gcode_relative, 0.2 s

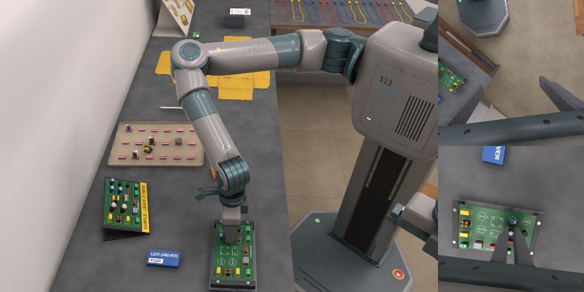R 559 -203 50, 0 0 -100, -75 -66 0, 12. L 559 227 362, 0 0 -100, 0 100 0, 128. Base. Camera 1044 204 992, -53 -50 -68, -69 73 1

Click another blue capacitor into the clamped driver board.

T1 G91 G1 X-0.5 Y0.2 Z-5.7 A0.0 B0.0 C0.0 S0.0
